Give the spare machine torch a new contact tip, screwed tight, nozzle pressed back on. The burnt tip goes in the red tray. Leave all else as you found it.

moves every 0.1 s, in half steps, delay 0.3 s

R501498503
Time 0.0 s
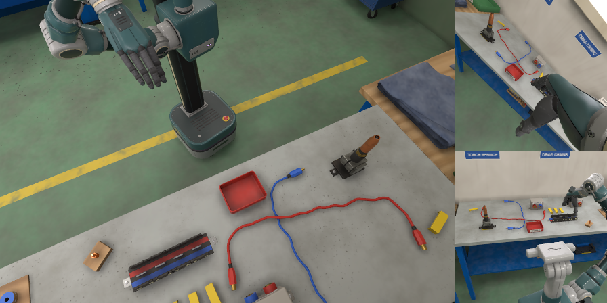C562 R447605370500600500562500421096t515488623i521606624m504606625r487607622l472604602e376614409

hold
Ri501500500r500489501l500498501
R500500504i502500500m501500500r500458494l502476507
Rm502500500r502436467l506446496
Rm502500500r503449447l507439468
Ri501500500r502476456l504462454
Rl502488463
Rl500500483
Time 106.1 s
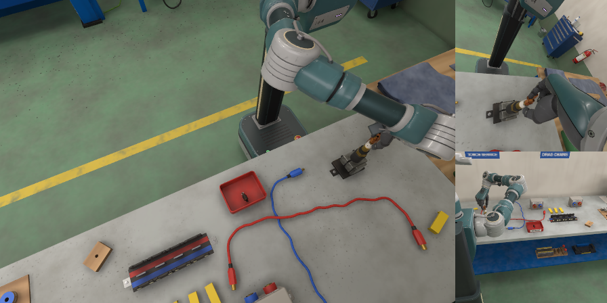C562 R597648338501600501511499599012t515528625i515566626m506544571r490541564l479539557e528588353

R499498506497384503500m500500502r500500501e563450522
R497496503497384503500
R497496503500386502500
R498498501500386502500
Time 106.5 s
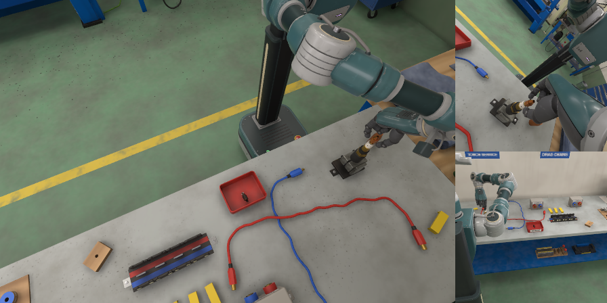C562 R597648338501600501435500576012t515528625i515566626m506544573r490540566l479539560e544586354

R500498500500386502500
R501500502500386502500
R501498502500386500500
R501498502500386500500e443472504
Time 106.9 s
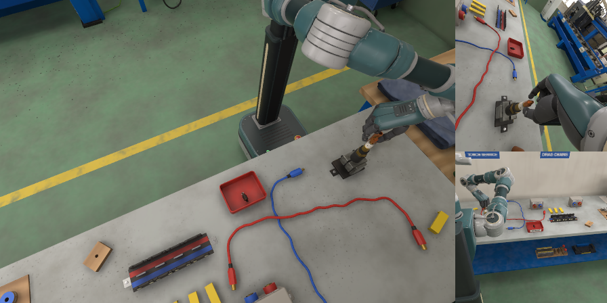C562 R596648339500600501400500502012t515528625i515566626m507543574r490540566l479539560e548578357

R502498500500386500500
R502500500500386502500
R502500500500388500500
R502500500500388500500e395508509
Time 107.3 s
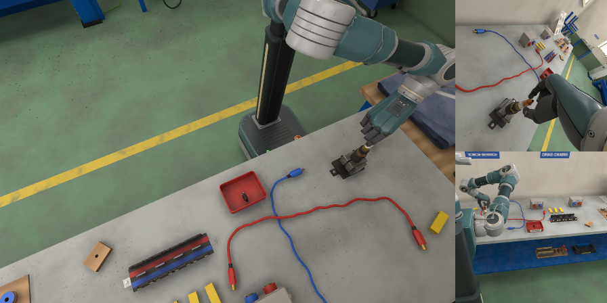C562 R596648338500600500431500428012t515528625i515566626m507543574r490540566l479539560e539573358

R502500499502386500500
R504498499502388500500
R502500500500396498500e407528518
R502500500500406498500
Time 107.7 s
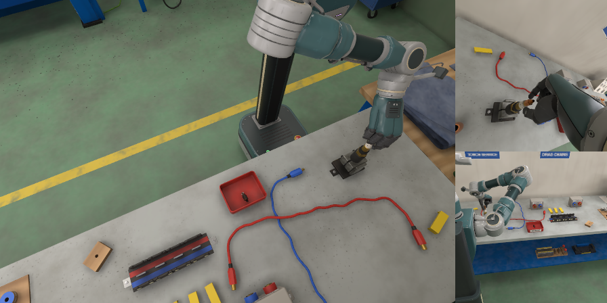C562 R597648338499600500506500400012t515528625i515566626m507543574r490540566l479539560e520572359

R502500500500414498500
R504500501502424499500
R502498499502446499500
R502498499500474498500
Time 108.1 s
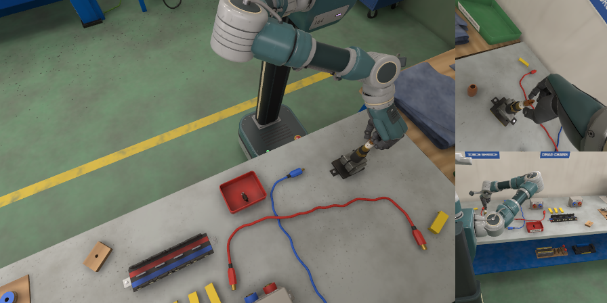C562 R597648337499600499571500430012t515528625i515566626m507543574r490540566l479539560e502576363

hold
hold
hold
hold
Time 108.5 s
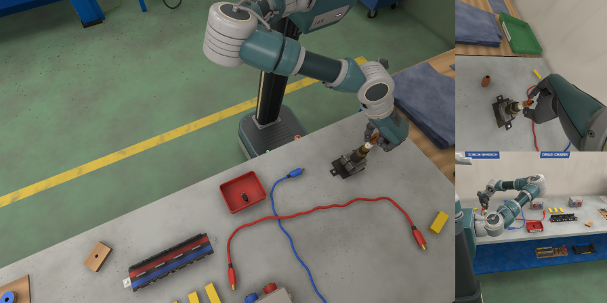C562 R597648337500600499590500456012t515528625i515566626m507543574r490540566l479539560e497580363

hold
R499502504
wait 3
Rt500506500i501492500
R501498504
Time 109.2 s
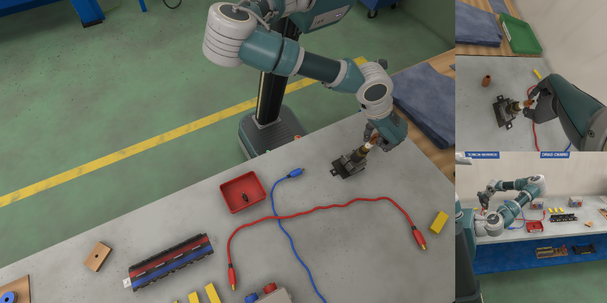C562 R597648337500600500590500456012t515528625i515566626m507543574r490540566l479539560e497580363

Rt500506500i501492500
Rt500501499i501492499
R501498502500502500500t501504499i501494498
R500498502500506500500t501509497i502490496m500500498r500500498l500501498
R499498504500528500500t501514496i502487495m500500497r500500497l501500497
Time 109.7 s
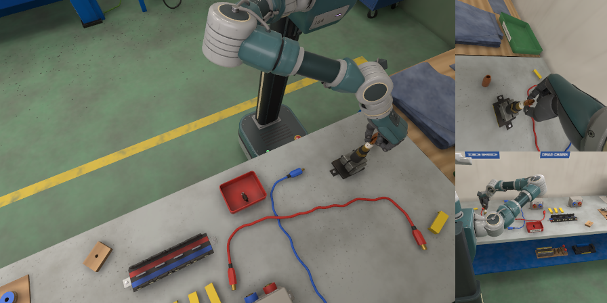C562 R597648337500600500590500456004t515532625i515560626m507543574r490540566l479539560e497580363

R499498506500554500500t501514496i502486495m500500497l501500497
R500496506500578500500t502514496i503485495m500500497r500500497l501501497e528508486
R501496504498592500500i503484494m500500497r500500497l501500497e539520477
R501496504498602500500m500500497l500500498
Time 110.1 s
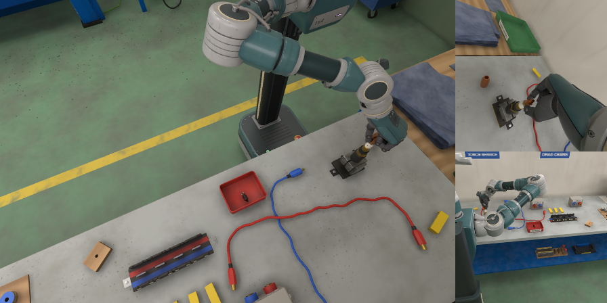C562 R597649337500600500586500449002t515534624i516558626m507544573r490540564l479539558e497579364

R502496507498610500500t504513496m500500497r500500497l500500498
R502496507498614501500m500500497l500500498
R502496507500614502500e614474487
R502496507500616500500m500500497r500501498l500501498
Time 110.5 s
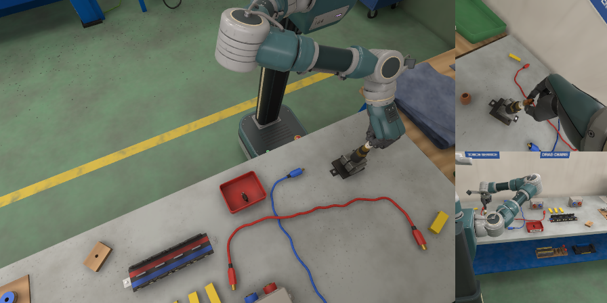C562 R596649337500600501540500408001t514535624i517558626m507544569r490540561l479539555e506580360

R502496507498616500500e599492498
R500496506500614502500e593484507
R500496506500614502500t504513495m500501498r500501498l500501499e585480513
R501496504500616502500e577482515
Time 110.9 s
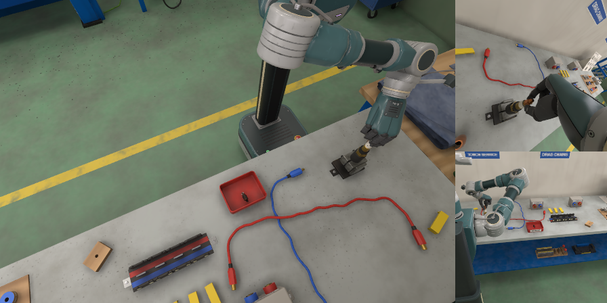C562 R596649338501600500460501408001t514535624i516558626m507544566r490540558l479540553e528576357

R501496502500616500500
R501496502500616500500t504514495i502487495r499502499l500501500e539520499
R502496500500616500500
R502496500498616500500
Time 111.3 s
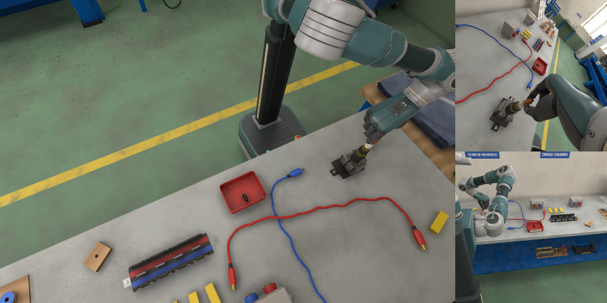C562 R596649339500600500406500467002t515534624i517556625m507545563r490542556l478541551e545573359

R500496500499616498500
R500496498500616498500e472520489
R501496496500616498500
R499496496498614500500
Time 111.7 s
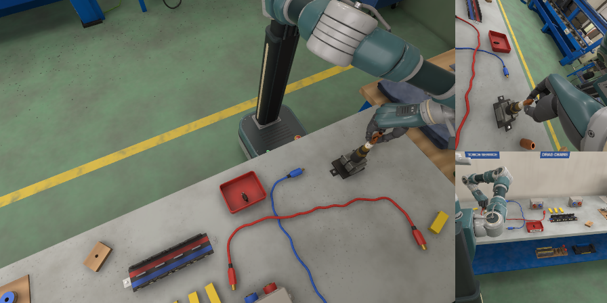C562 R597649339500600500412500547002t514534624i517556625m507545563r490543556l478542551e550578358

R499496498499616498500
R499496498499616498500
R499498498500616498500t506514496
R498498500500616498500
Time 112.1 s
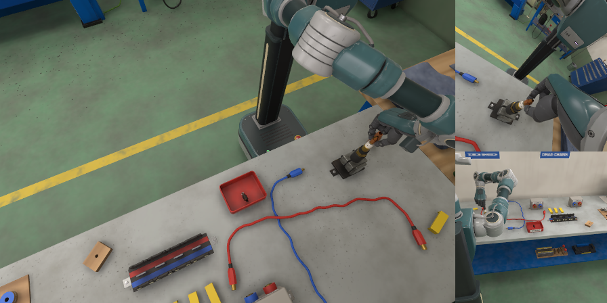C562 R598649338500600500475500597002t514534624i517557625m507545563r489543556l478542551e542581355

R498498501499616498500
R497498503498616500500e399488526
R497498503498614500500
R497498503499600498500e437472532
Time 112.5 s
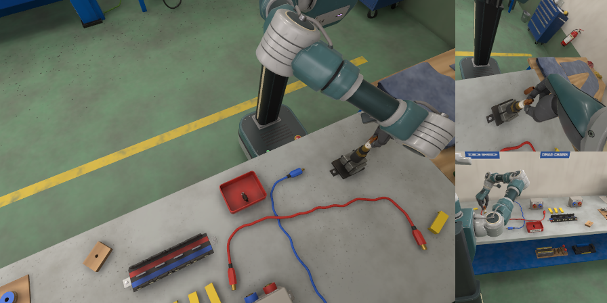C562 R598649337499600500554500584002t514535624i517557626m507545563r489543556l478542551e522579356

R499498506499582498500e458472527
R500498506499554498500e478484515
hold
hold
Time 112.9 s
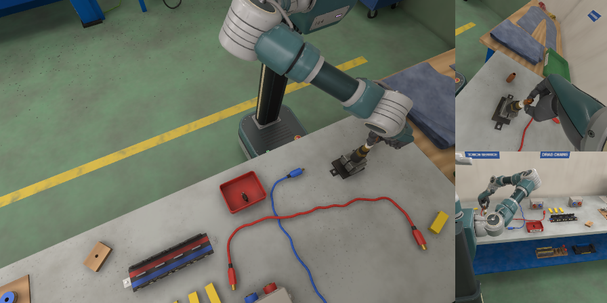C562 R598649337499600500598501521001t515535624i517558626m507545563r489543556l478542551e506573362

R501498506500500500500
Rt505512496i501487495
Rt502505498i500494498
Rt499500500i501500500
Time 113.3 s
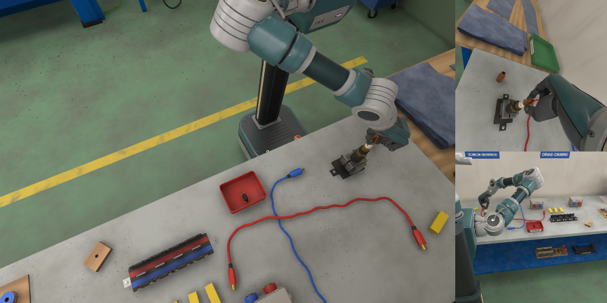C562 R597649337500600500600500497001t515535624i517557626m507545563r489543556l478542551e503571364

Rt500499500i501501500
R502498507500498500500t500499500i500502500
R502498507500478500500t501498500i500502500
R503498505500452500500t501497500i500503500
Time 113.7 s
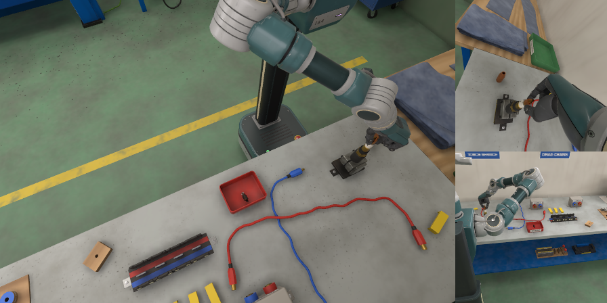C562 R597649337500600500600500497003t514534624i516558626m507545563r489543556l478542551e503571364

R502500500500424500500t501494500i499506500m500498503r500498504l501498503
R502500500502402500500t501495500m500497505r500499503l501497504
R503500503502390500500t500498500m500500506r500498507l500499504
R503498505502386500500m500500504r500499504l500499502
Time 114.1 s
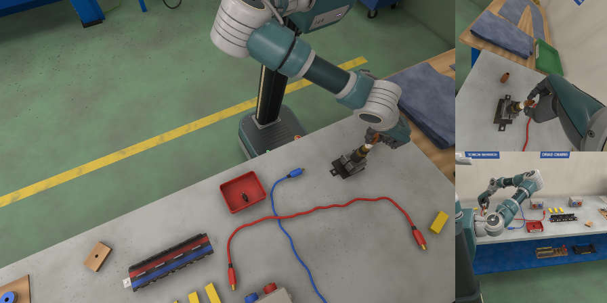C562 R597648338500600500599500513007t514531624i516561626m507545563r489543556l478542551e503576362

R503498505500386500500t500501500r500500504l500500502
R501498504500386500500m500500502r500500502e609510484
R500498506500384502500i500499499m500500502r500500502l501500502
R499498506499384504500r500500502
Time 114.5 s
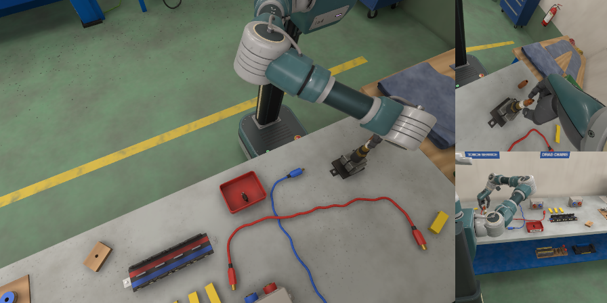C562 R597649337500600500564500577013t515527624i515567626m507543569r490541562l478540555e516586355

R499500506499386504500m499500502r500500502l501500502
R499498506500386502500m499500502l500500502e573478512
R499498506500386502500m500500502r500499501e565454520
R497496503497386503500m500501502e549450520
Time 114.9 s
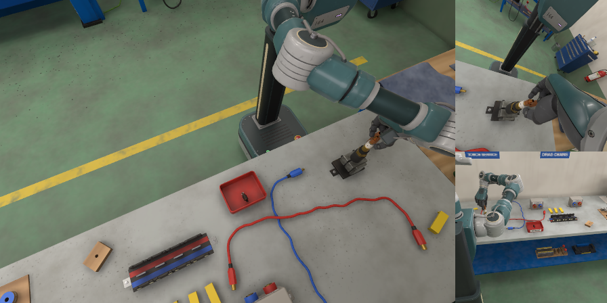C562 R597648338501600500486500599012t515528624i515566625m507543571r490541564l478540557e536588353

R497498503497386503500
R498498501498384501500
R500500502500384502500
R501498502500386502500
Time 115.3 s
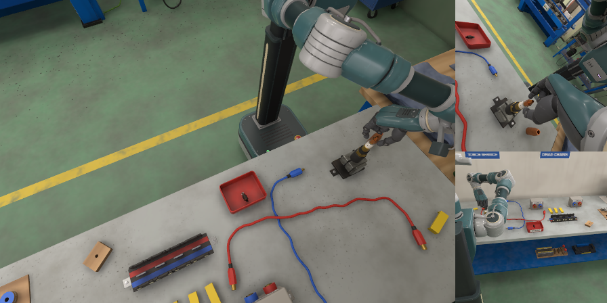C562 R597649339501600501418500557012t515528624i515566625m506543573r490540566l478540559e548581356

R501498502500386502500
R502498500500386500500
R502498500500388500500
R500498500500388500500
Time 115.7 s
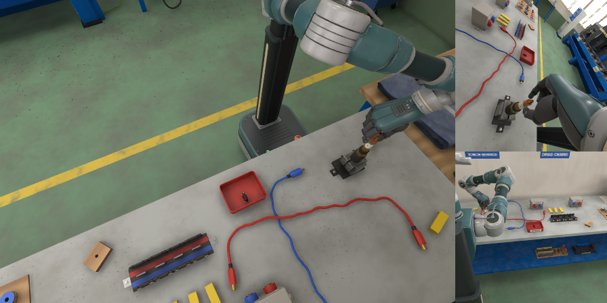C562 R597649339500600500403500478012t515528624i515566625m506544574r490540566l478540559e546575358

R502500500500386500500e408492506
R502500500500386500500
R502500500500386500500
R502500500502386500500
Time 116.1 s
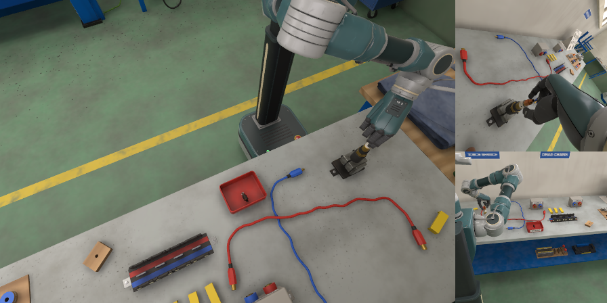C562 R597648338500600500450500413012t515528624i515566625m506544574r490540566l478540559e532572358

R502500500502394500500
R502500500500404500500e425524519
R502500500500412498500
R504498501502422499500
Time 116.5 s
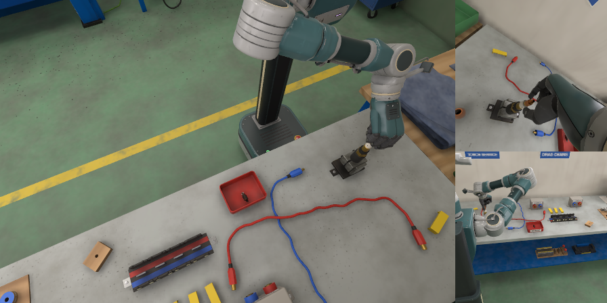C562 R597649338499600500531501405012t515528624i515566625m506544574r490540566l478540559e511574360

R502498499502436499500
R502498499500464498500
hold
hold
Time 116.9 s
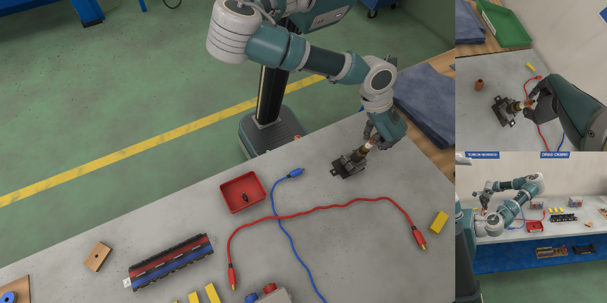C562 R597648338499600500582501443012t515528624i515566625m506544574r490540566l478540559e499578363

Rt500501500i500501500
R500502502t500505500i500497500
R500502500
R500502500500502500500t500504500
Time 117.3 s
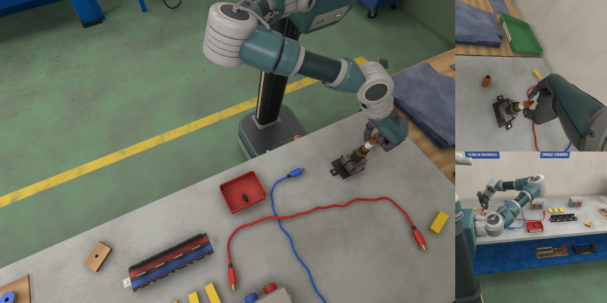C562 R597648337500600499590500457012t515528624i515566625m506544574r490540566l478540559e497580363

Rt500504500i500497500
Rt500499500i500497500
Ri500497500
R501498502500506500500i500496501
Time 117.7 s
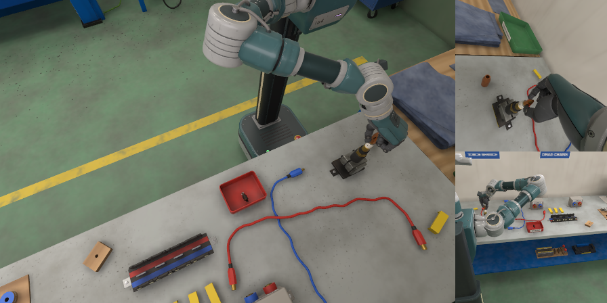C562 R597649337500600500590500456007t515532624i516563625m506544574r490540566l478540559e497580363

R501498502500530500500i500496500
R499498504500556500500i501495500
R501498504498576500500i501494500e528506486
R501500504498590500500t500502499i500497499e539520477
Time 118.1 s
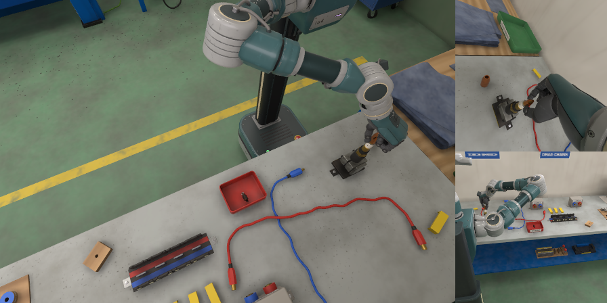C562 R597649337500600500588500452006t515531624i516560626m506544574r490540566l478540559e497580363

R501500504500602500500t501507498i501492497m500500499r500500499l501500499
R499500506500610500500t501513497i502488495m500500497r500500497l501500497
R500498508498614501500t502515496i502486494
R500498508498614501500t503514496m500500497r500500497e611480486
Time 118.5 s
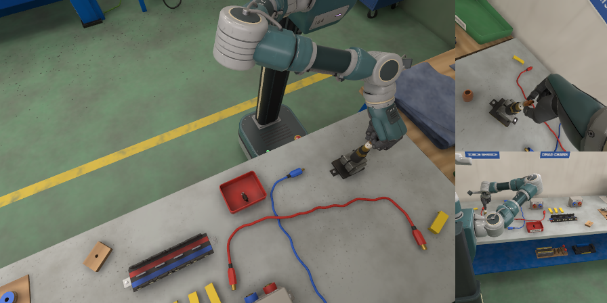C562 R597649337500600500548500412005t515531624i516557626m506544574r490540566l478540559e503580361

R500498508500614502500t504514496i503486494m500500497r500500497l501500498e609480494
R500498508500616500500m500500497l501501498e599490498
R500498508500616500500m500500497r500500497l500501498e594490505
R502498507500614500500e584486510
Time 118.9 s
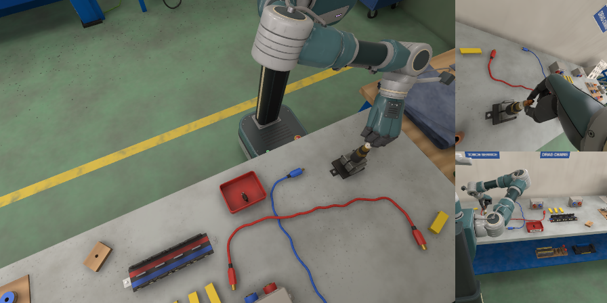C562 R596649338500600500470500405002t513533624i516556625m506544571r490540563l479540556e522577357

R503498505501614502500i501486495m500500497r500501497l500500498e577482515
R501498504502616500500
R501498502500616500500m500500497r500501498l500501498e537520499
R501498502500616498500
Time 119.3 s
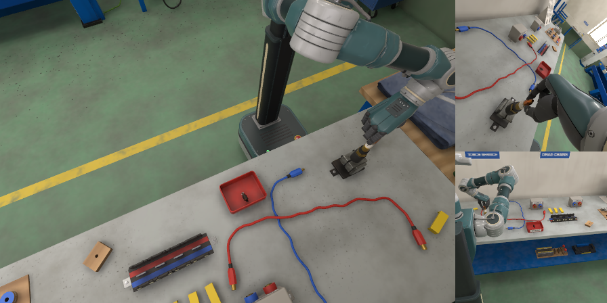C562 R596649339500600500409500458002t514533624i517556625m506544567r490540560l479541554e541574358

R501498502500616498500m500501498r500501498l500501498
R502500500500616498500
R500500498500616498500e476520490
R500498498500616498500t505514496i502487495m500500499r500502499
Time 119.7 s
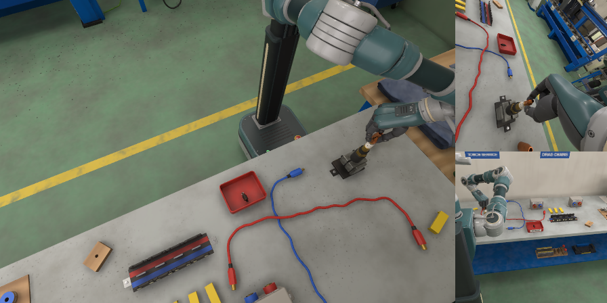C562 R597649339500600500408500538002t513533624i516556625m506544564r490541557l478541552e550577358

R501498496500616498500e439518487
R501500496500616498500
R500500498499616498500
R500500498499616498500t507513496
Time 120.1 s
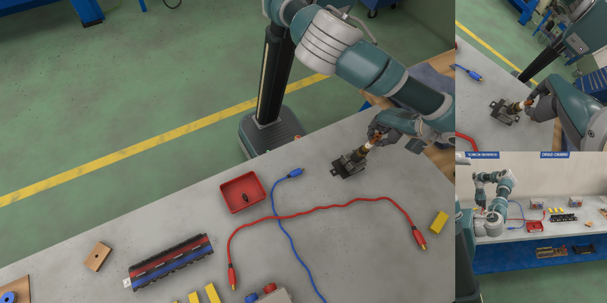C562 R597649339499600500465500594003t513533624i516556625m506545563r490543556l478542551e545581356

R499500498499616498500e400480514
R498500500499616498500
R498500500499616498500e399488526
R498500501499614498500
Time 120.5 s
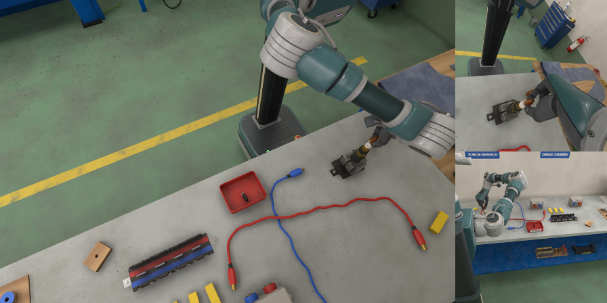C562 R598649338499600500545501589002t514534624i516557626m506545563r490543555l478542551e527581355

R498500501499602498500e437472532
R497500503499582498500e461472525
R499500504499552498500e476486515
R500500506499524498500
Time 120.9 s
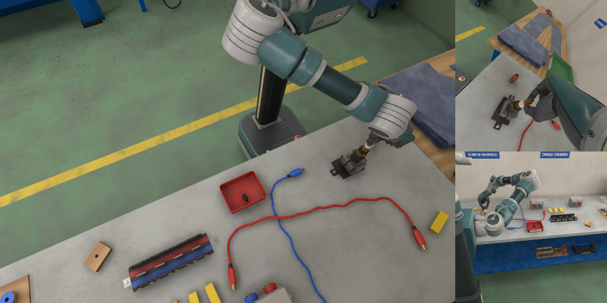C562 R598649337499600500596501528002t515534624i516557626m506545563r490543555l478542551e508576361

hold
hold
Rt502511496i502487495
R501500506500498500500t501505498i501494498
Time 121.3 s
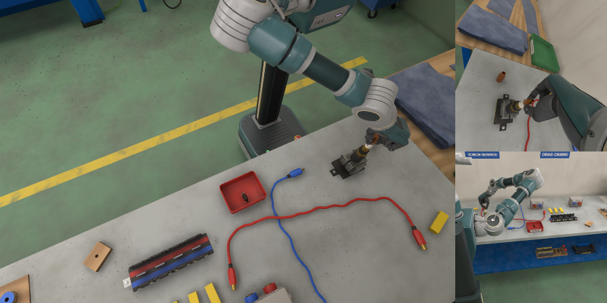C562 R597649337500600500600500497002t516534624i516557626m506545563r490543555l478542551e503571364

Rt500499500i500501500
R501500504500494500500i500501500
R501500504500472500500t501499500i500502500
R501500504500444500500t501498500i500502500
R501500502502416500500t501496500i500503500
